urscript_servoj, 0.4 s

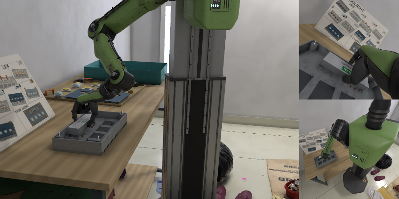R joints -42 48 112 -100 136, 139 -507 52, -8 -23 -97, -36 -90 25, 22, tips 16 21 124, 16 70 125, 6 45 62, -10 43 56. Torso joints 805. Base. Camera 1246 -460 461, -94 17 -28, 18 98 2
servoj([-0.7345, 0.8376, 1.9602, -1.7496, 2.3663])
rq_move(197)
set_thumb([0.016, 0.021, 0.124])
set_index([0.016, 0.070, 0.125])
set_middle([0.006, 0.045, 0.062])
set_ring([-0.010, 0.043, 0.056])
set_torso([0.805])
set_base([0.000, 0.000, 0.0000])

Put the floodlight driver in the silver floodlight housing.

servoj([-0.7218, 0.8197, 1.9247, -1.7060, 2.3407])
rq_move(237)
set_thumb([0.018, 0.047, 0.117])
set_index([0.018, 0.046, 0.117])
set_base([0.000, 0.000, -0.0005])
